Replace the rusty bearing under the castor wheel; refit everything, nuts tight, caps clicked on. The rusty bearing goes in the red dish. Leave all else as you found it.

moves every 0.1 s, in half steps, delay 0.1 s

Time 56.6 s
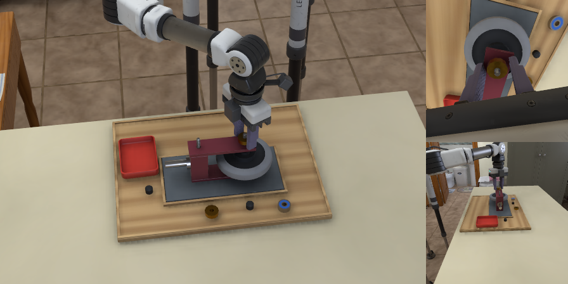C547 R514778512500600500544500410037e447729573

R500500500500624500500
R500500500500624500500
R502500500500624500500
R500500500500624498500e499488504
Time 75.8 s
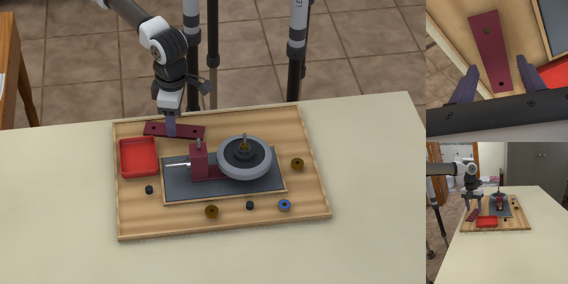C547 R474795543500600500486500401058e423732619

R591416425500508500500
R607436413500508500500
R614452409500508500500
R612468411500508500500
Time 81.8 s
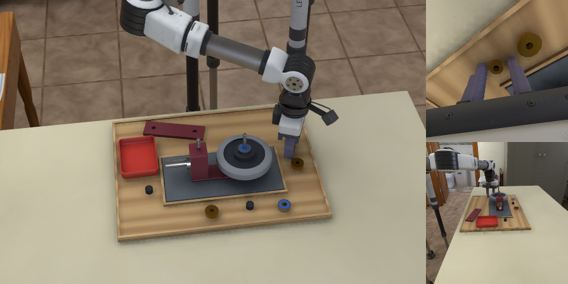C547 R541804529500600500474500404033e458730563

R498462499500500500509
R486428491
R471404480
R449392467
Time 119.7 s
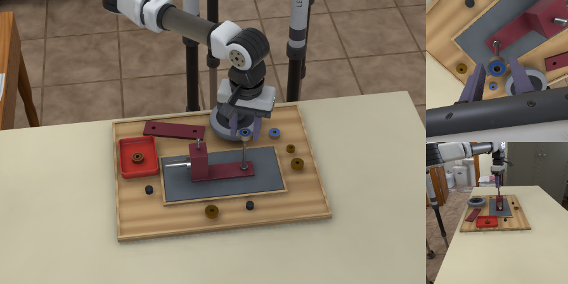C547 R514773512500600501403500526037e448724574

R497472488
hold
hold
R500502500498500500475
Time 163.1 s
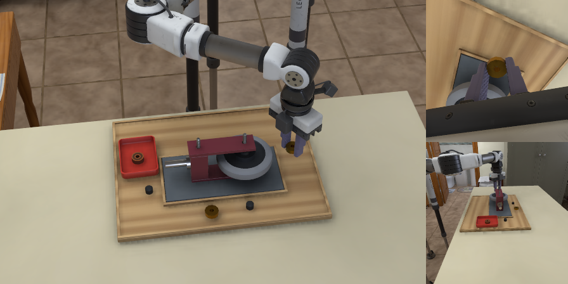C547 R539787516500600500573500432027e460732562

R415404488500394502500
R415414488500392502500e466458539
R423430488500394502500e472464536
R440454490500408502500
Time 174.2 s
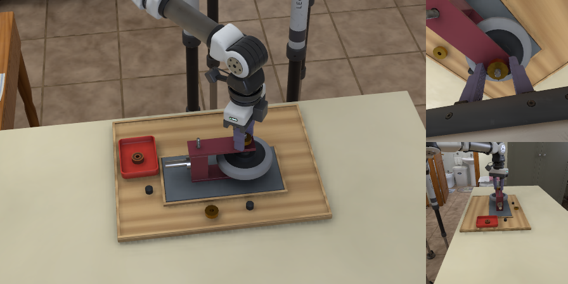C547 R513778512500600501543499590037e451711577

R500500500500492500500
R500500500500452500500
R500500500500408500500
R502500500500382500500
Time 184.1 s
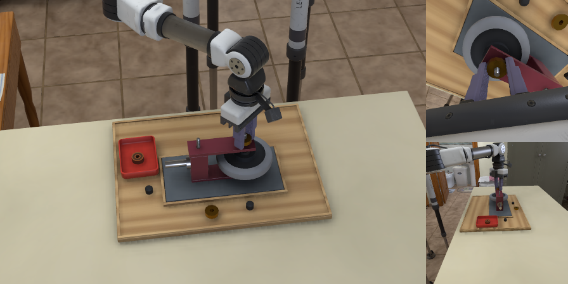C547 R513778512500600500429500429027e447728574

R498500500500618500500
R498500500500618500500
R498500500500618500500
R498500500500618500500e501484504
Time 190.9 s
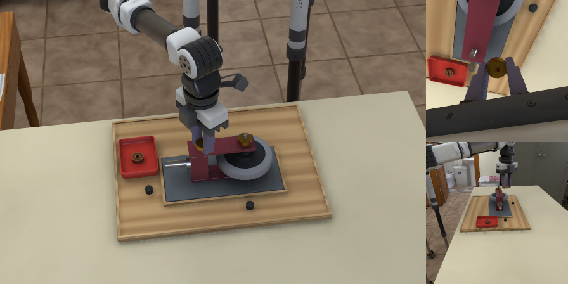C547 R491767501501600499569499428027e446725576

R489466542502382501500e480488529
R492484529502396500500e484506518
R494494518502416500500e490512509
R498500509500452500500e495510503
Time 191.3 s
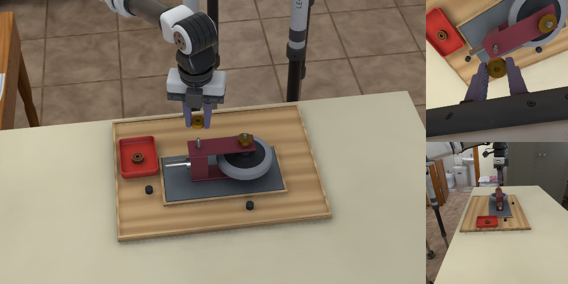C547 R489761508501600500600499496027e441722583

Re499502502
hold
R500500500500500500500
hold
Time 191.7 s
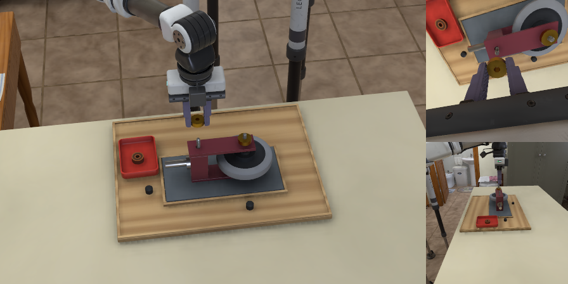C547 R489761509501600500600499510027e441723583

R500508500
R500526500
R500542500
R500550500
R500546500
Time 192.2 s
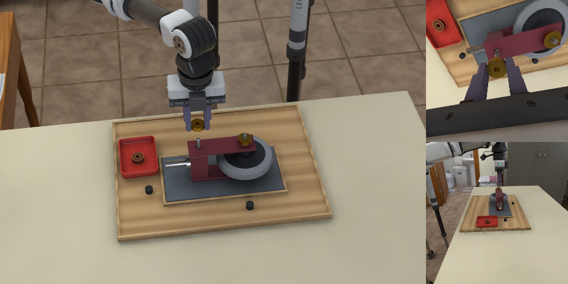C547 R489765509501600500600499510027e440725583

R500538500
R500532500
R500530500
R500524500
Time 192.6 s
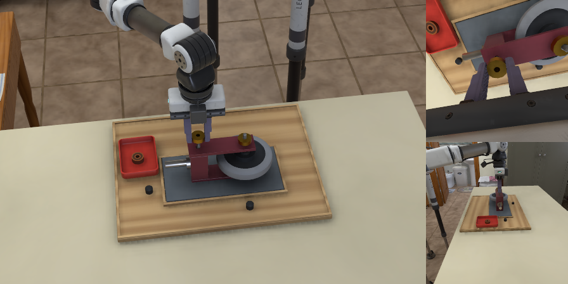C547 R489774509501600500600499510027e439730584

R500518500
R500510500
R500506500
hold
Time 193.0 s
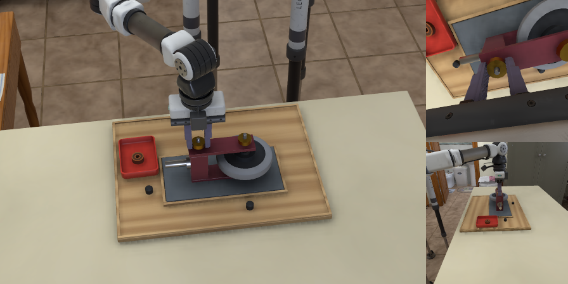C547 R489777509501600500600499510027e439731584

hold
R500504500500546500500
R498504500500594500500
R498504500500620500500
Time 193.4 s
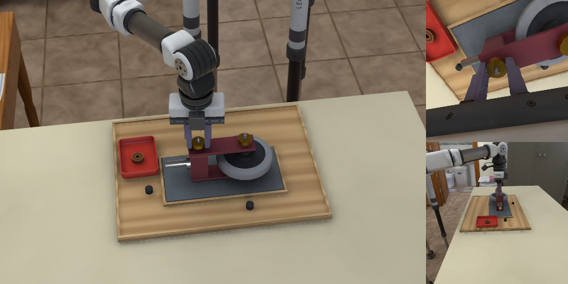C547 R489777509501600500600499491027e439731584

R498504500500622500500
R500504500500624500500
R500504500500626500500
R500504500500624500500
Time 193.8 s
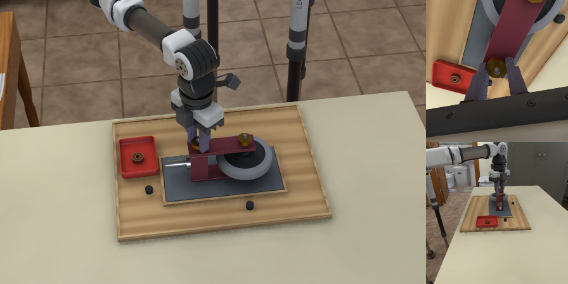C547 R489777509500600500560500420027e439728584

R498504500500624498500
R498504500500624498500
R498504500500624500500
R498504500500624500500
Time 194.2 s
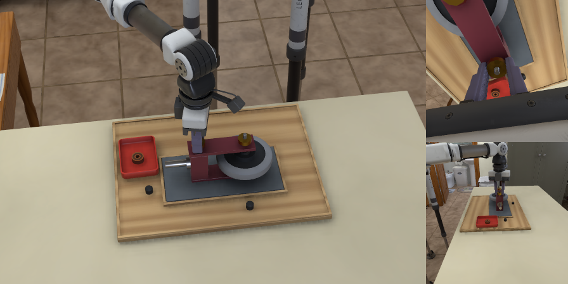C547 R489777509501600500480500402027e439724585

R498504500500624500500
R498504500500624500500
R498504500500624500500e501482506
R498504500500626500500
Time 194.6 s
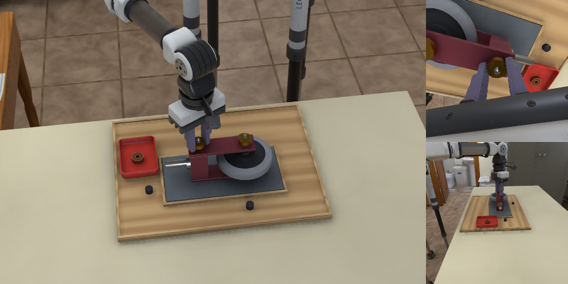C547 R489777509500600501414501450027e440720585

R498504500500626500500
R498504500498624500500
R498504500498624500500
R498504500500624500500e500496502
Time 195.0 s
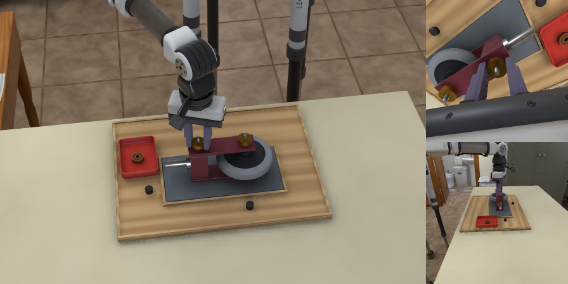C547 R489777509500600500405500531027e441715586

R498504500500624500500e496508501
R498504500500624500500
R498504500500624500500e499500502
R498504500500624500500e497504503
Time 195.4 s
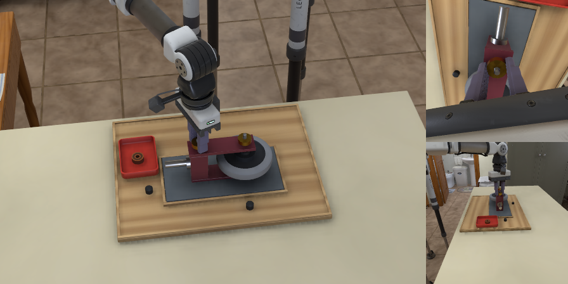C547 R489778509500600501461500592027e442714586

R498504500500624498500
R498504500498626500500
R496504501498618500510
R496504501500578500500
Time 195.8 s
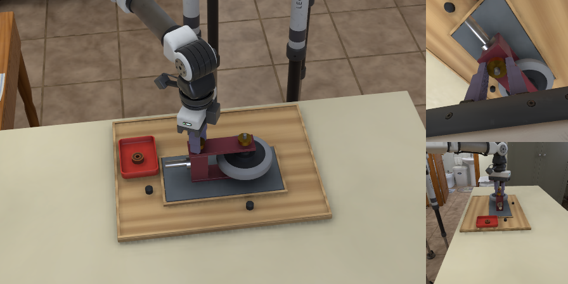C547 R489778509500600500543499590027e442712586

hold
hold
R500498500498494500500
R502498500498454500500
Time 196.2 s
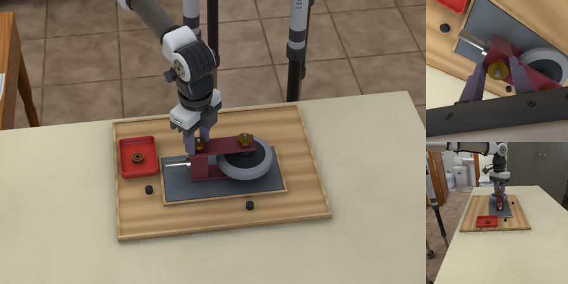C547 R488778509501600501563499578037e443710587

R502500500500410500500
R500502500500382500500
R500500500500378500500
R500500500500378502500e490534494
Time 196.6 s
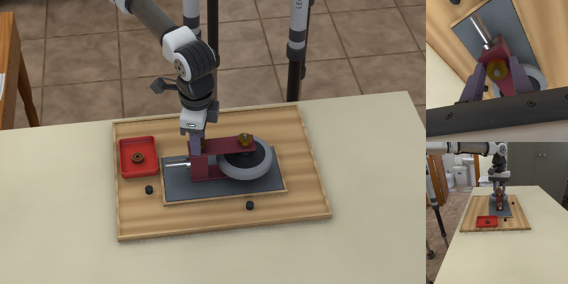C547 R489778509501600500507500600037e442713587

R502500500500378502500
R502502500500376500500
R500500500500376500500
R498500500500378502500
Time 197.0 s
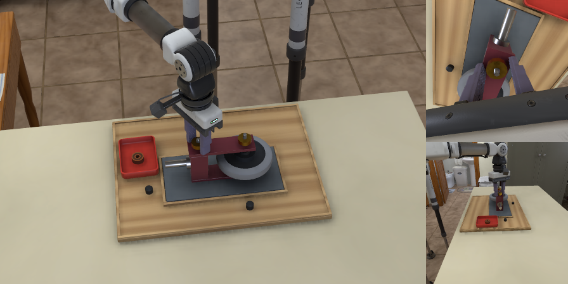C547 R489778509501600500430500571037e440719586

R500500500500378502500
R502500500500378500500
R502500500500378500500
R500500500500378500500
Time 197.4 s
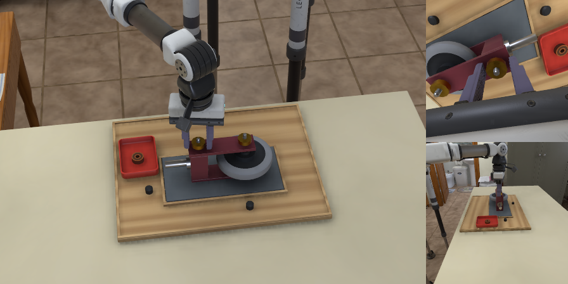C547 R489778509501600500400501495037e439723585

R500500500500376500500
R500500500500376500500
R500500500500378502500e497526497
R500500500500378502500
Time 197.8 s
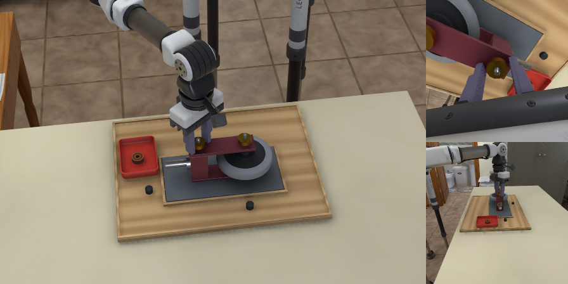C547 R489778509501600500438500422037e439727585

R500500500500378500500
R500500500500378500500
R500500500500378500500
R502500500500376502500
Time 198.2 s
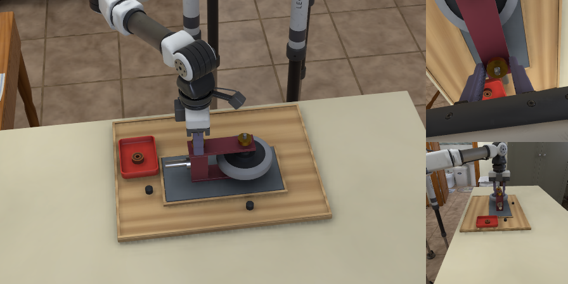C547 R489778509501600500517500401037e438731584

R500500500500376502500
R500500500500376502500
R500502500500378500500
R500502500500378500500
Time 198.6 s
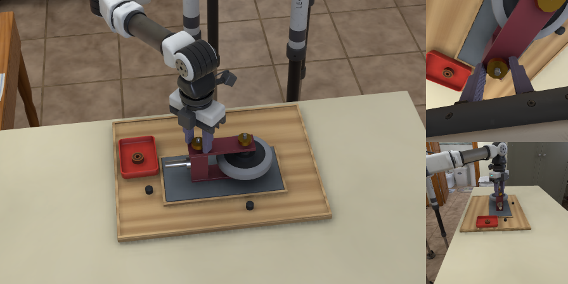C547 R489778509500600500585500448037e438733583

R500500500500386500463
R500498500500424502500
hold
R500500500500494500500
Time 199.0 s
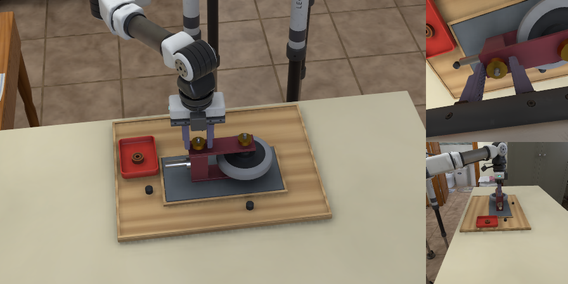C547 R489778509500600500600500510037e438735583

hold
hold
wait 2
R500500500500548500500
R500500500500594500500e500500500
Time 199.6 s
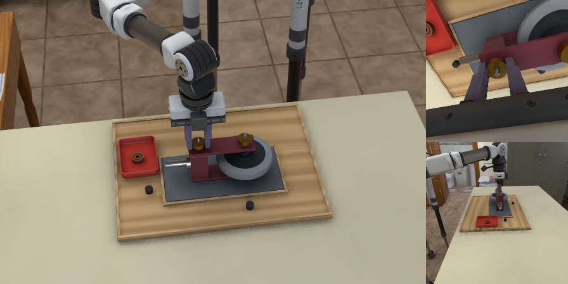C547 R489778509500600500599500511027e438734583

R500500500500620500500
R500500500500622498500
R500500500500624498500
R500500500500624498500
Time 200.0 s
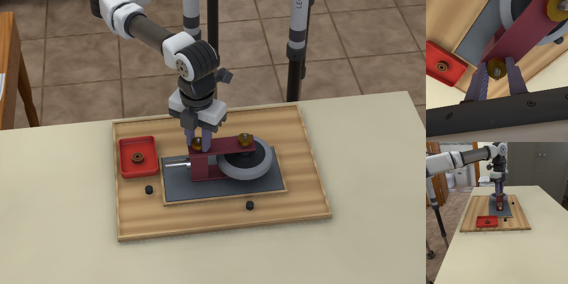C547 R489778509500600500582500442027e439734583

R498500500500622498500
R498500500500622498500
R498500500500622498500
R498500500498624499500
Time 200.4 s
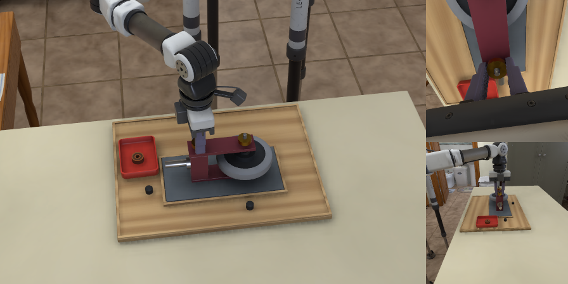C547 R489778509500600501511501401027e439731583

R498500500498624500500
R498500500498624500500
R498500500500622500500
R498500500500622500500
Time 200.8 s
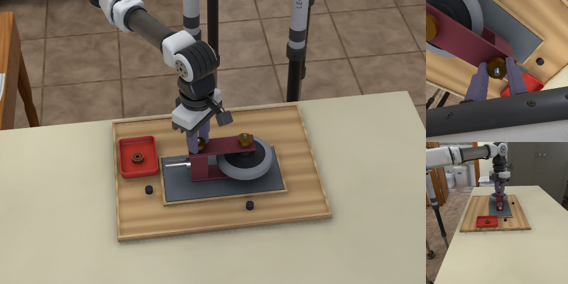C547 R489778509501600500433501426027e439727584

R498500500498622500500
R498502500500624500500
R498502500500624500500
R498502500500624500500e501482506
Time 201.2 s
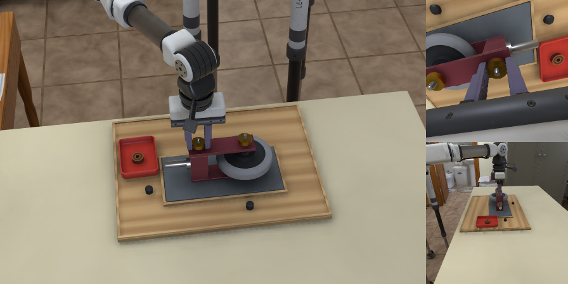C547 R489778509501600500400501501027e439723585

R498500500500622500500
R498500500500622500500
R498500500500624500500
R498500500500624500500
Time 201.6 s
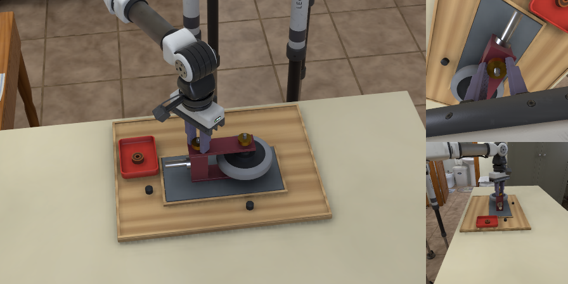C547 R489778509500600500434500575027e440719585

R498500500500622500500e505478505
R498500500498622500500
R498500500498624500500
R498500500498616500510
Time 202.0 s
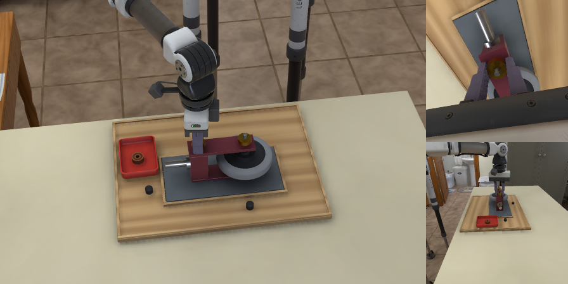C547 R489778509500600501513499599027e442714586

R498500500498576500500
R498500500498532500500
hold
hold
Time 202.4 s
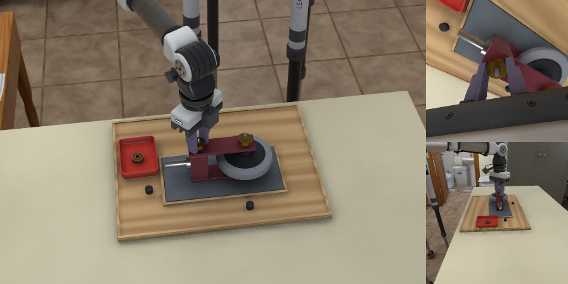C547 R489778509500600501563499578034e443710587

hold
R500500500500492500500
R500500500500452500500
R500500500500408500500
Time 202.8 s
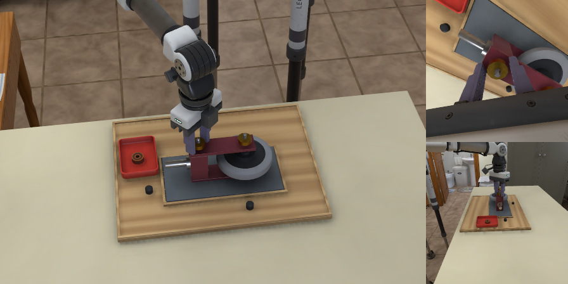C547 R489778509500600500562500579037e443710587

R500502500500382500500
R500502500500376502500e490538492
R502500500500376502500
R502500500500376500500
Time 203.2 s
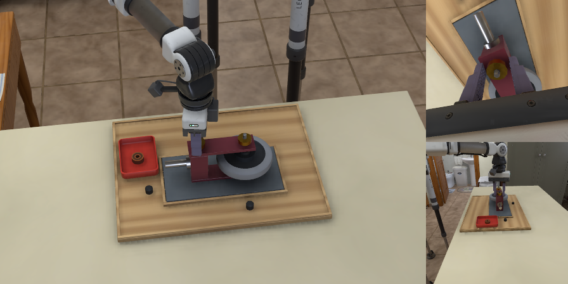C547 R488778509500600500495500600037e441716586

R500500500500376500500
R500500500500376500500
R500500500500376502500
R500500500500376502500
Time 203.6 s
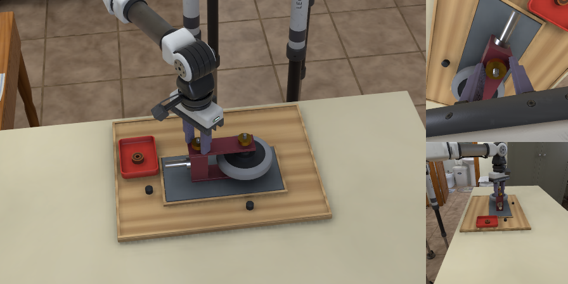C547 R489778509501600500422501562037e440721586

R500500500500374502500
R502500500500374500500
R500502500500376500500
R500500500500376500500
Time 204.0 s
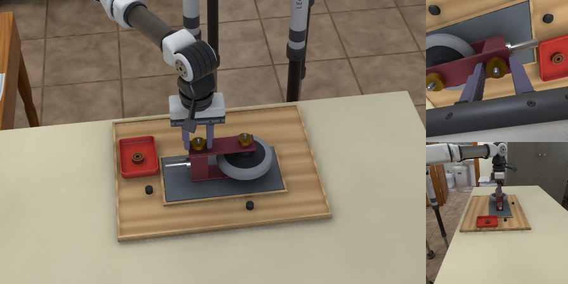C547 R489778509500600500402500481037e439725585

R500500500500376500500
R500500500500376502500
R500500500500376502500e501520494
R502500500500376500500
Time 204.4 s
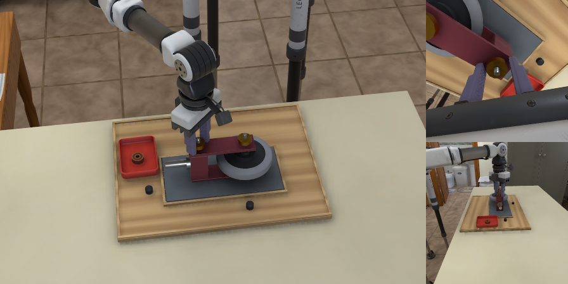C547 R488778509500600500450500413037e439728584

R500500500500376500500
R500500500500376502500
R500500500500376502500
R500500500502384500463
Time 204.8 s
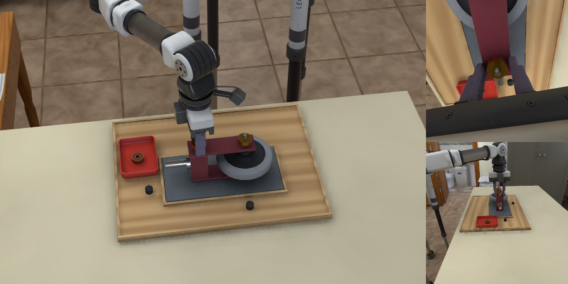C547 R489778509500600500533500405037e438732584

R500500500502422500500
R500500500
hold
hold
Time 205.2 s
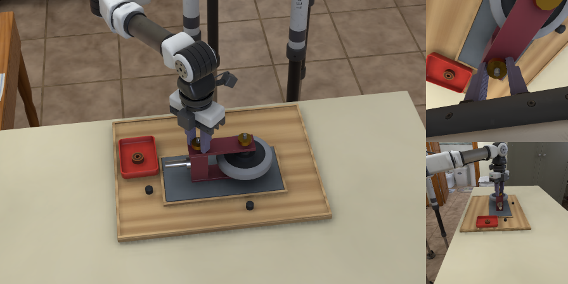C547 R489778509501600500578500437027e439733583

hold
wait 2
R500500500500548500500
R500500500500594500500
R498500500500622500500e499496502
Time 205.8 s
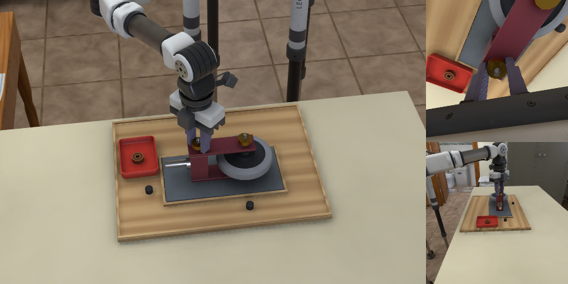C547 R489778509501600500571500430027e439733583

R498500500500624500500
R498500500500624500500
R498500500500624500500
R498500500500624500500
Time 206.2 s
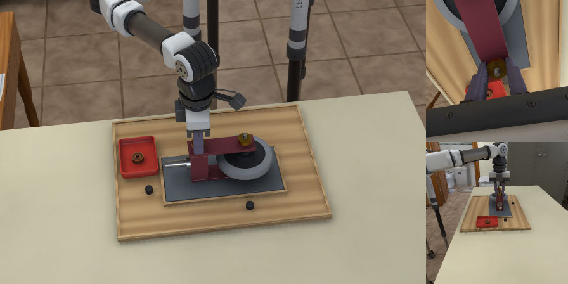C547 R489778509500600501495501400027e439731584

R498500500500626500500
R498500500498626500500
R498500500498624500500
R498500500498624500500
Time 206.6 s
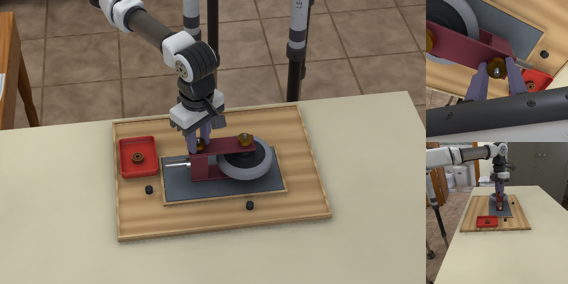C547 R489778509500600501421501439027e439728584

R498500500500624500500
R498500500500626500500
R498500500498624500500
R498500500498624500500
